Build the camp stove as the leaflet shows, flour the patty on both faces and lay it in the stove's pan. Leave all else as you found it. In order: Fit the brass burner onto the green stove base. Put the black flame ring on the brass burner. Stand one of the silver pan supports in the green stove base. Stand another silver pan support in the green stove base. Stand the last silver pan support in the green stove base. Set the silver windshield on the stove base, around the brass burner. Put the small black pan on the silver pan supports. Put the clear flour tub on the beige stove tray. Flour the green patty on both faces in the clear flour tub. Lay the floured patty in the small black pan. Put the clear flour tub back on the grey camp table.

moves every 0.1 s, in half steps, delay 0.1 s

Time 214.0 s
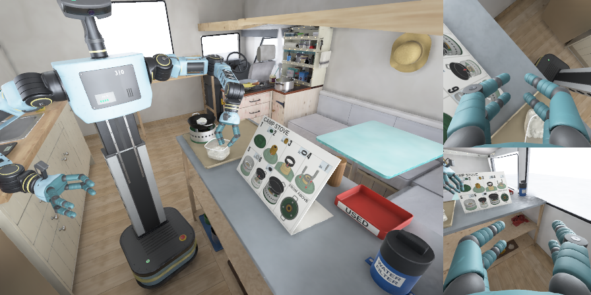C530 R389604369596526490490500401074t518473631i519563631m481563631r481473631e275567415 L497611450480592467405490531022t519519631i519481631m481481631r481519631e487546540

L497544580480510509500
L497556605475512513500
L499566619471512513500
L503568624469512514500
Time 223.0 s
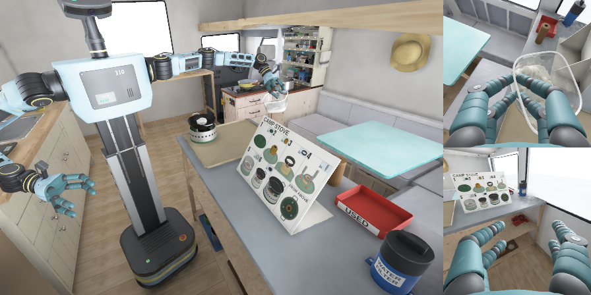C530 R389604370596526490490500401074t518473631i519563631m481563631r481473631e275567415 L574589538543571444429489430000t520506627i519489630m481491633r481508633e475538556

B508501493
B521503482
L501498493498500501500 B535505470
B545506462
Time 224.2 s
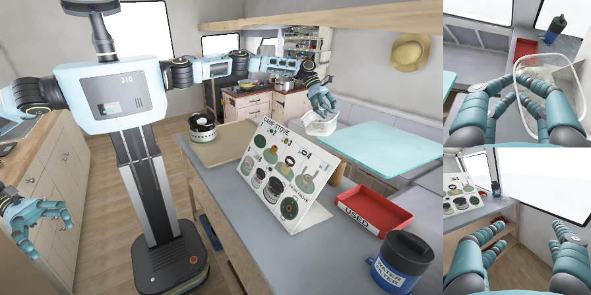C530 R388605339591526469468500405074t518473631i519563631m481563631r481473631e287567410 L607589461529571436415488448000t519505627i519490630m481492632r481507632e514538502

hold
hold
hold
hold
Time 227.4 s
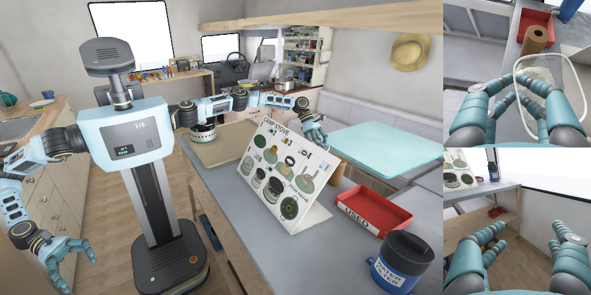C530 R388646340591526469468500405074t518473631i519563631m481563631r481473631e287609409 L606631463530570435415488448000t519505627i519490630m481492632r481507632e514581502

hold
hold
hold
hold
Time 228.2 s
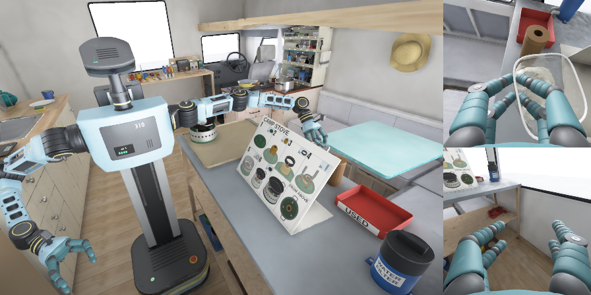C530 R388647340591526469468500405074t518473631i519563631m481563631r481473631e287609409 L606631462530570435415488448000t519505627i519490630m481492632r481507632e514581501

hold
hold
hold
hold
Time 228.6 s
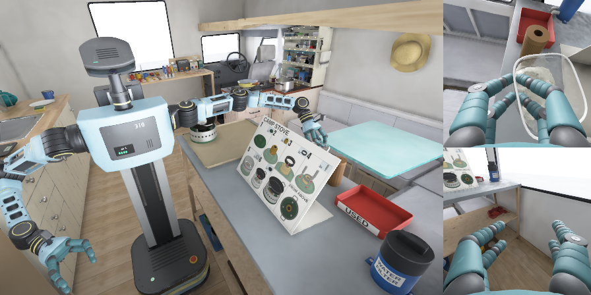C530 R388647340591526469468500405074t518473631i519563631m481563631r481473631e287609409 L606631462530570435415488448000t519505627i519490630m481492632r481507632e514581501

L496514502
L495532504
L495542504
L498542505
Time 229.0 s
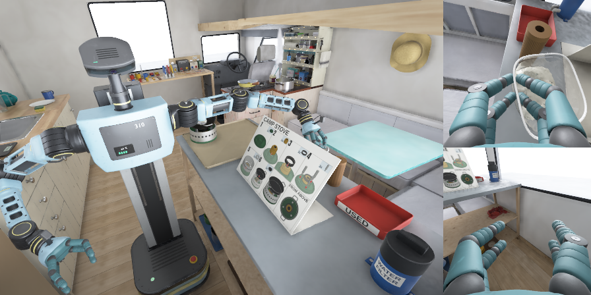C530 R388647340591526469468500405074t518473631i519563631m481563631r481473631e287609409 L606634463529570435415488448000t519505627i519490630m481492632r481507632e514581501

L497538503
L496532502
L496528502
L498526501
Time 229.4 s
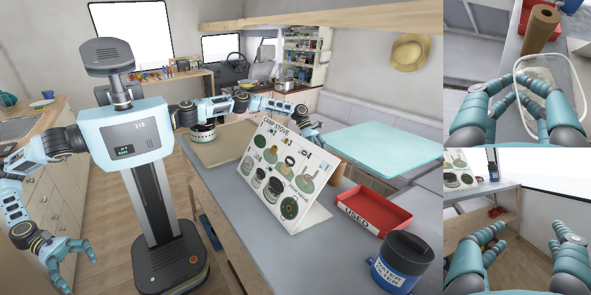C530 R388647340591526469468500405074t518473631i519563631m481563631r481473631e287609409 L606641463529570435415488448000t520505627i519490630m481492632r481507632e515583499

L497526499
L498524501
L498516501m500503497r500500498
Lt500495497m500502497
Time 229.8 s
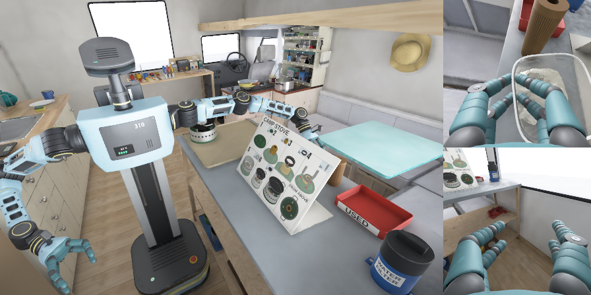C530 R388647340591526469468500405074t518473631i519563631m481563631r481473631e287609409 L606645463530570435415488448000t520504626i519489630m481492632r481507631e517584497

L498506501i500509496r500501497
Lm500503496r500498497
Lm500504497r500496497
Lm500505498r500493498
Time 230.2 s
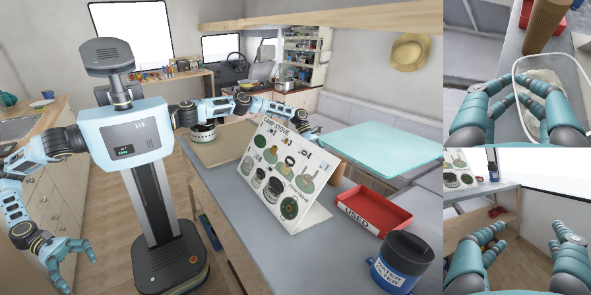C530 R388647340591526469468500405074t518473631i519563631m481563631r481473631e287609409 L606646463529570435415488448000t520504626i519489630m481493629r481509629e517584497

hold
hold
Lt500501499i500501499m500498500r500502500
Lt500514500i500491499m500493498r500507498
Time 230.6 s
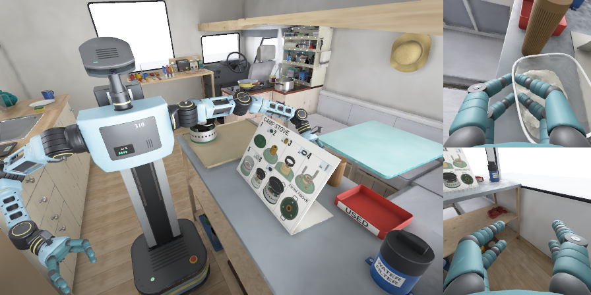C530 R388647340591526469468500405074t518473631i519563631m481563631r481473631e287609409 L606646463529570435415488448000t520504626i519489630m481493629r481508630e517584497

Lt500514499i500493498
Lt500516500i500493498m500493498r500507498
Lt500506503i500494501m500491502r500509501
Lt499501504i500497502m500493503r500506502
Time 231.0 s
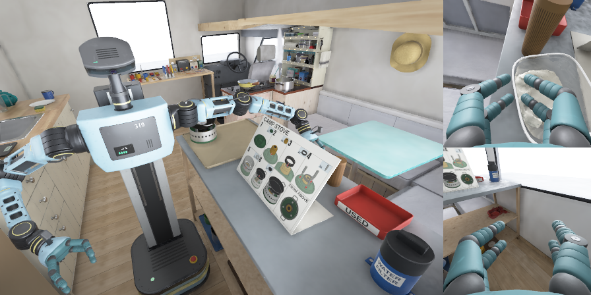C530 R388647340591526469468500405074t518473631i519563631m481563631r481473631e287609409 L606646463529570435415488448021t520519626i519482628m481486627r481515628e517584497

Lt499499504m500496503r500504502
Lt499499503i500501502r500501502
Li500501501m500500501
Lt500500501
hold
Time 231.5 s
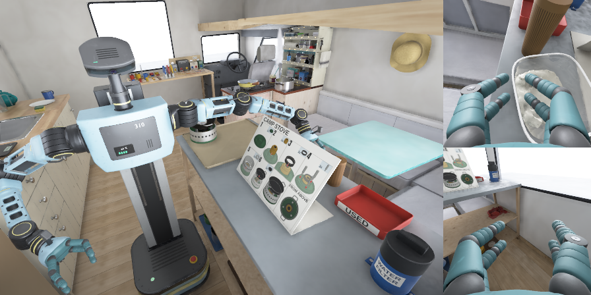C530 R388647340591526469468500405074t518473631i519563631m481563631r481473631e287609409 L606646463529570435415488448023t519519631i519480631m481480631r481520631e517584497

hold
L498476501
L496450502
L492424506
L485410515
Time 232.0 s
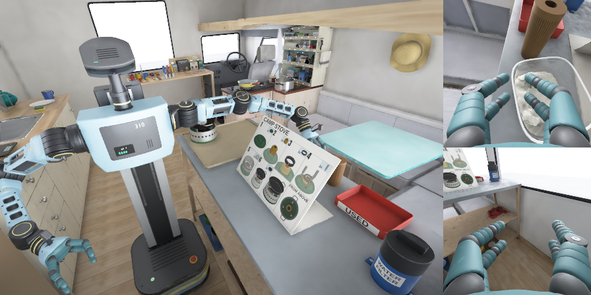C530 R388647340591526469468500405074t518473631i519563631m481563631r481473631e287609409 L606642463529570435415488448023t519519631i519480631m481480631r481520631e516584498

L471404537e463482558
L455402560
L441404579
L433406589
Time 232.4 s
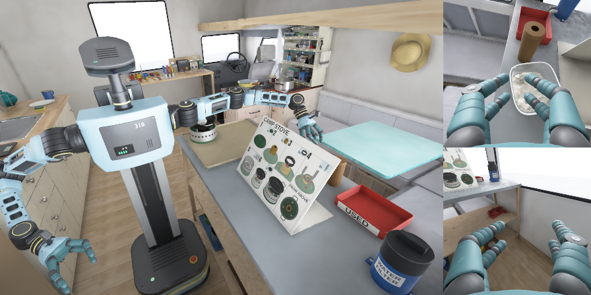C530 R388647340591526469468500405074t518473631i519563631m481563631r481473631e287609409 L601626470530570436415488448023t519519631i519480631m481480631r481520631e510580507

L429408591
L429410591500502500500
L430412588
L435416584
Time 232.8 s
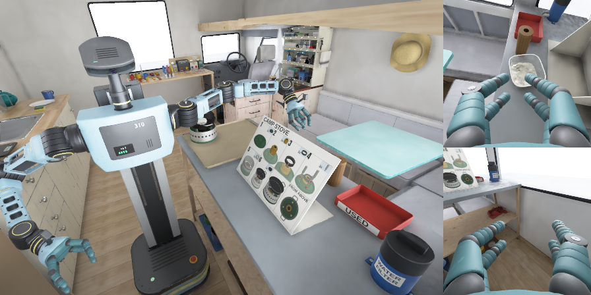C530 R388647340591526469468500405074t518473631i519563631m481563631r481473631e287609409 L590611485530571436415489448023t519519631i519480631m481480631r481520631e498576519

L444428571
L457446555
L473466532
L487484515
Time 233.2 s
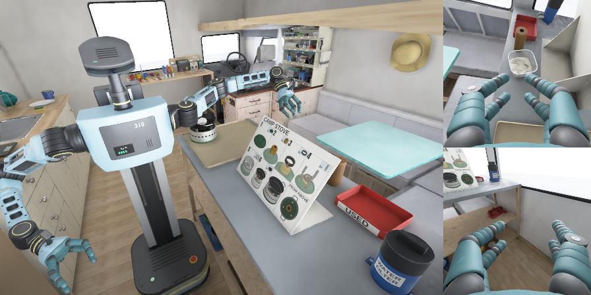C530 R388647340591526469468500405074t518473631i519563631m481563631r481473631e287609409 L581600497530570436415489448023t519519631i519480631m481480631r481520631e490572524

hold
hold
hold
hold
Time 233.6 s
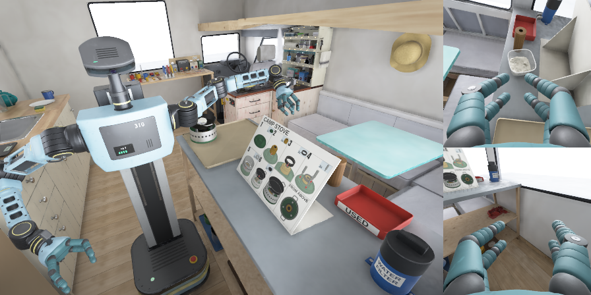C530 R388647340591526469468500405074t518473631i519563631m481563631r481473631e287609409 L581598498529570435415488448023t519519631i519480631m481480631r481520631e489572524

hold
hold
L499500498
hold
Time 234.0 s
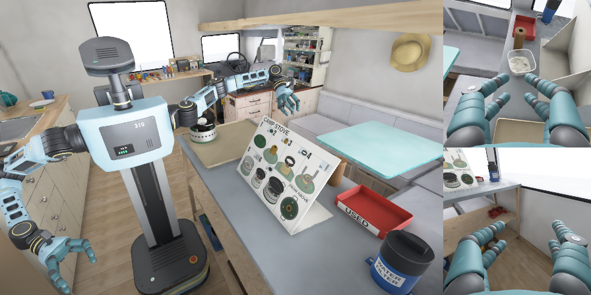C530 R388647340591526469468500405074t518473631i519563631m481563631r481473631e287609409 L581598498529570435415488449023t519519631i519480631m481480631r481520631e490572524

hold
hold
hold
hold
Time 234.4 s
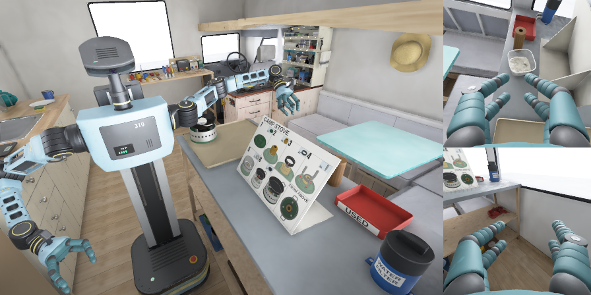C530 R388647340591526469468500405074t518473631i519563631m481563631r481473631e287609409 L581599498529570435415488449023t519519631i519480631m481480631r481520631e490572524

done
